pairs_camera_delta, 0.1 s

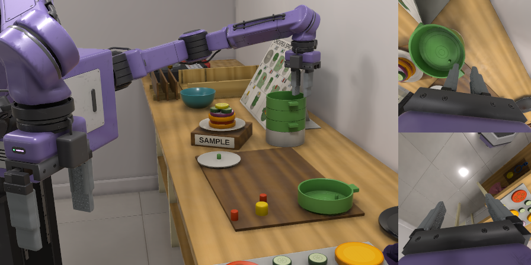R -176 108 639, 3 95 31, 40 -29 87, 94. L 308 -123 1539, 3 95 31, 74 18 -65, 29. Base. Camera 543, -3 -95 -31

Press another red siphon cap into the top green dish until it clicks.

R: position x=+0 y=+0 z=+0 | L: position x=-23 y=+21 z=-56 rotation rx=+0.1 ry=+0.0 rz=+0.2 | base forward=+0 left=+0 turn_left=+0.0
